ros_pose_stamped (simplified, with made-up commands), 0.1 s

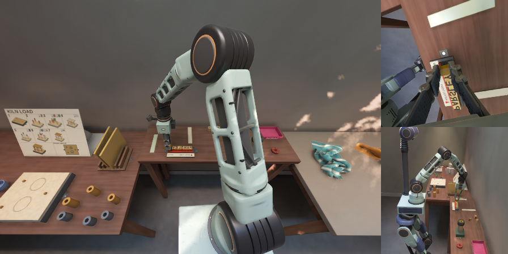R 425 232 64, -13 1 -99, 99 -7 -14, 21. Base. Camera 0 130 659, 68 -4 -73, -6 -100 0
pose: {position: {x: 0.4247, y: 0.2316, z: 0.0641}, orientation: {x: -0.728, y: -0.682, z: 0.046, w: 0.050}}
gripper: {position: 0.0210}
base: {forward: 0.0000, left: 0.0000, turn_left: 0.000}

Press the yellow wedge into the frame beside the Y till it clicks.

pose: {position: {x: 0.4256, y: 0.2296, z: 0.0621}, orientation: {x: -0.729, y: -0.682, z: 0.045, w: 0.050}}
gripper: {position: 0.0000}
base: {forward: -0.0001, left: 0.0000, turn_left: 0.000}
